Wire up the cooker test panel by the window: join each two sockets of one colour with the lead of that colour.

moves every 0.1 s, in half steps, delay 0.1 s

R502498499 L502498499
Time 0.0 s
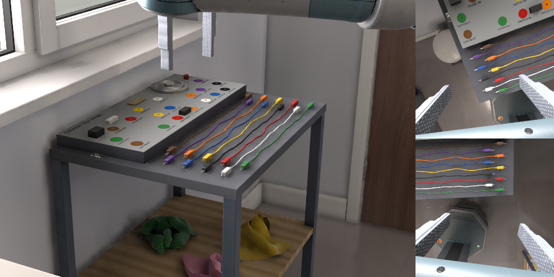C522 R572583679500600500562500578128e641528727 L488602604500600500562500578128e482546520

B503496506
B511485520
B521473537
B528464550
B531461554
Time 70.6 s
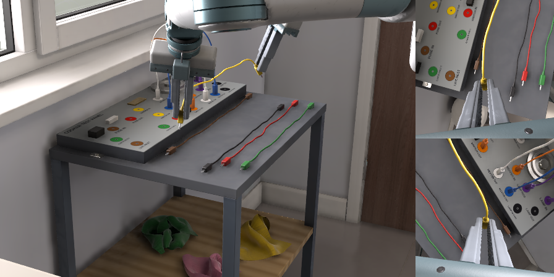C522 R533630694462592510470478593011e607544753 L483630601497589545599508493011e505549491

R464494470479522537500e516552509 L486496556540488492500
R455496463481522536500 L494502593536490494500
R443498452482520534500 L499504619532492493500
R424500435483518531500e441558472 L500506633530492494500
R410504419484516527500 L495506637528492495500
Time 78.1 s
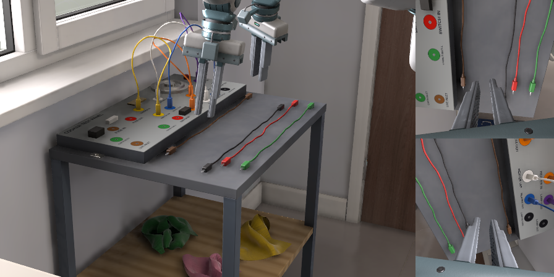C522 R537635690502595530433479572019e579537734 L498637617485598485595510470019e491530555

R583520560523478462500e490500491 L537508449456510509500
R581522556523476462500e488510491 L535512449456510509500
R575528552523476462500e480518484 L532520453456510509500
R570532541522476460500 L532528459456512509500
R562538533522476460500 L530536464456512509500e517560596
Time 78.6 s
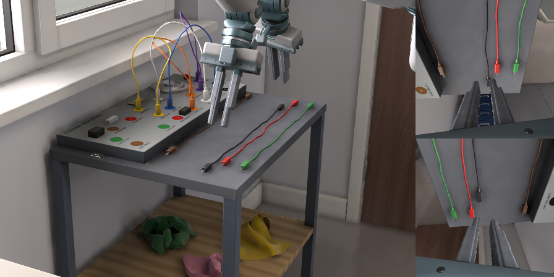C522 R553640701521586547418489556019e576538732 L505640607477587457592505460019e493531573

R552536522520480466500 L526536472461510509500e513572580
R539530516516484473500 L520530478470508506500
R526518508513490483500 L512518487480506505500
R514508504507494491500
hold
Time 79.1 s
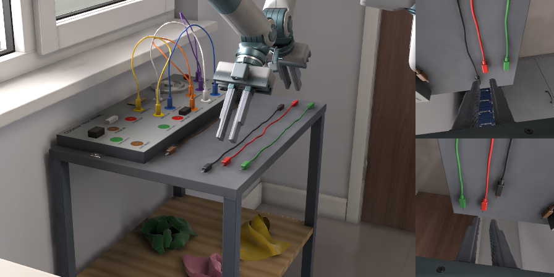C522 R561646705530575558411500546019e570544727 L509646603470576442589500454019e495542585

R502498499 L504500499
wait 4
L501500497
R501500497
hold
hold
hold
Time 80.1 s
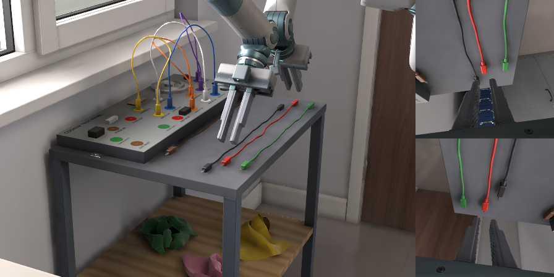C522 R561646705530575559411500546019e570545726 L509646603470576442589500454019e496542585

R503514497 L501514497
R505530496 L501530497
R504546494 L502548495
R504552494 L503554497
R503544497 L503544497
R503530497 L502528499
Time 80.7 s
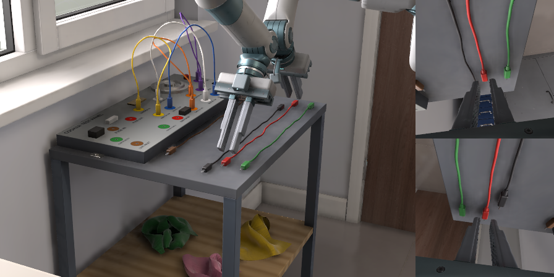C522 R561654704530575559411500546019e568551725 L509654603470576442589500454019e496549587

L501514497
hold
hold
R502500499500500500481 L502498499500500500481
L502498499
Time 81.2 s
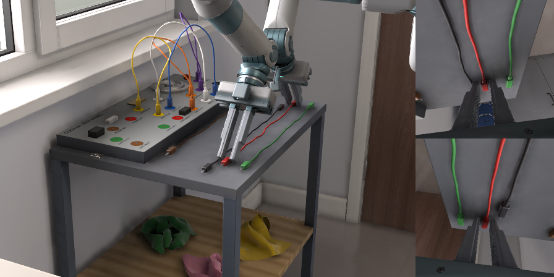C522 R561657704530575559411500546019e568553725 L509657603470576442589500454016e496551587

hold
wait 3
R501482497498504507500 L502484499506498500500
R501466497495510515500 L500466500514498497500
R497446492492518524500 L496444495525496493500
R495436487490524531500 L490432491534494488500
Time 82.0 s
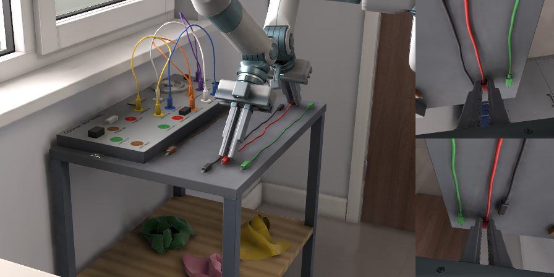C522 R561654704528577557413496549011e571549728 L509654603471578445589501455011e494546582

R486438479487528536500 L480430484540492486500
R479444476488528538500e542454536 L472436480543492485500e477436338
R474452475488530538500e541462532 L469444477545492484500e487448331
R472454474489530540500e535464526 L467446478546492486500
R472458474487530541500e537474527 L467446478546494486500
